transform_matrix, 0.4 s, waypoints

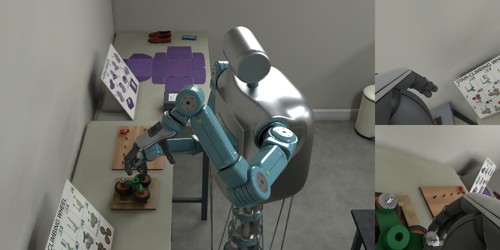R 385 -241 82, -4 -3 -100, 22 -98 2, 19, tips 15 30 124, 23 64 125, 6 63 125. L 464 328 593, 0 0 -100, -100 0 0, 96, tips 15 12 123, 21 -106 124, 4 -106 125. Base. Camera 668 1327 1437, -24 -78 -58, -96 29 0
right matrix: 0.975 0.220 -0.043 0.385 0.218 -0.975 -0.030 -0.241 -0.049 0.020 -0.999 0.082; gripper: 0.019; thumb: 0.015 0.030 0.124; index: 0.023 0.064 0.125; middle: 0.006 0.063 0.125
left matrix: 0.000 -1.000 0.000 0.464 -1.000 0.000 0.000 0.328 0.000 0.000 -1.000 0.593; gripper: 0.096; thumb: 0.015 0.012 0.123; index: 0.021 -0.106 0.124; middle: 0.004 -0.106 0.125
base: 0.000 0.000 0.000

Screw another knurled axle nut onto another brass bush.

right matrix: 0.901 0.435 -0.002 0.386 0.435 -0.901 0.000 -0.242 -0.001 -0.001 -1.000 0.083; gripper: 0.022; thumb: 0.015 0.029 0.124; index: 0.023 0.065 0.125; middle: 0.006 0.064 0.125
left matrix: 0.000 -1.000 0.000 0.464 -1.000 0.000 -0.001 0.328 0.001 0.000 -1.000 0.592
